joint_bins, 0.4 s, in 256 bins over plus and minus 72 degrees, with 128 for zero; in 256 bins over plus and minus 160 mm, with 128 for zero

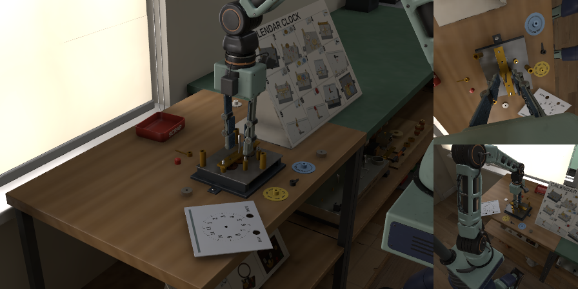R joints -20 23 -17 110 9 48 88, 478 47 80, 0 0 -100, -100 0 0, 34. Torso joints 276. Base. Camera -146 1007 671, 51 -72 -46, -82 -58 0

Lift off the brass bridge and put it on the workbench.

129 130 129 130 129 124 127 1 128 128 128 128
